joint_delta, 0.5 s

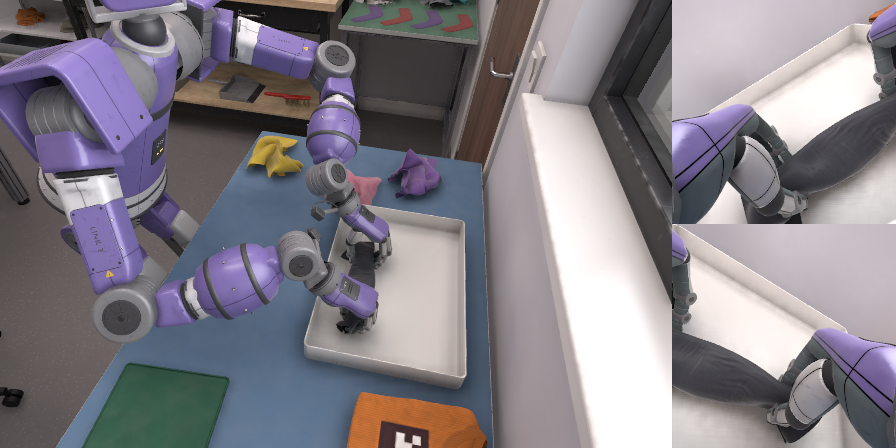R joints 42 31 -27 106 18 -70 36, 528 -170 22, 4 9 -100, 100 -1 4, 13, tips 15 23 126, 20 52 126, 3 50 127, -13 48 122. L joints 101 21 -110 99 28 -64 105, 521 -15 23, 3 -12 -99, -100 0 -3, 38, tips 17 -11 125, 21 -65 126, 4 -64 127, -12 -61 121. Torso joints 432. Base. Camera 578 -669 762, -15 71 -69, 97 23 3

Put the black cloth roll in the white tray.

R494501499510502488504487t501528492i500485494m502492496r500499499 L497506499511504494498485t499475496i499511497m501510496r500501500 B500500500
